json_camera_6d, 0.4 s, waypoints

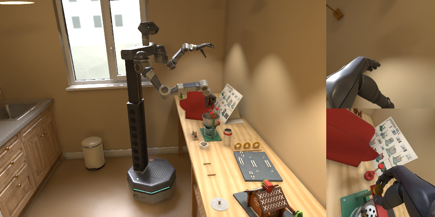R 383 -22 1966, 3 93 37, 67 -29 69, 25, tips 14 26 124, 24 65 126, 6 66 125, -10 40 66, -21 39 59. L 454 -554 2293, 79 58 19, -61 72 32, 96, tips 15 12 123, 21 -106 124, 4 -106 125, -13 -107 122, -28 -104 102. Base. Camera 942, -4 -93 -37
{"right": {"position": [0.383, -0.022, 1.966], "rotation": [-0.746, -0.221, 0.629, 0.666, -0.293, 0.687], "gripper": 0.025, "thumb": [0.014, 0.026, 0.124], "index": [0.024, 0.065, 0.126], "middle": [0.006, 0.066, 0.125], "ring": [-0.010, 0.040, 0.066], "little": [-0.021, 0.039, 0.059]}, "left": {"position": [0.454, -0.554, 2.293], "rotation": [-0.054, 0.371, -0.927, -0.612, 0.721, 0.324], "gripper": 0.096, "thumb": [0.015, 0.012, 0.123], "index": [0.021, -0.106, 0.124], "middle": [0.004, -0.106, 0.125], "ring": [-0.013, -0.107, 0.122], "little": [-0.028, -0.104, 0.102]}, "base": [0.000, 0.000, 0.000]}

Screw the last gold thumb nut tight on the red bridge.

{"right": {"position": [0.381, -0.022, 1.965], "rotation": [-0.049, -0.369, 0.928, 0.998, -0.053, 0.032], "gripper": 0.007, "thumb": [0.017, 0.046, 0.119], "index": [0.022, 0.057, 0.123], "middle": [0.006, 0.055, 0.122], "ring": [-0.010, 0.040, 0.062], "little": [-0.020, 0.039, 0.056]}, "left": {"position": [0.453, -0.555, 2.293], "rotation": [-0.054, 0.372, -0.927, -0.612, 0.721, 0.325], "gripper": 0.096, "thumb": [0.015, 0.012, 0.123], "index": [0.021, -0.106, 0.124], "middle": [0.004, -0.106, 0.125], "ring": [-0.013, -0.107, 0.122], "little": [-0.028, -0.104, 0.102]}, "base": [0.000, 0.000, 0.000]}
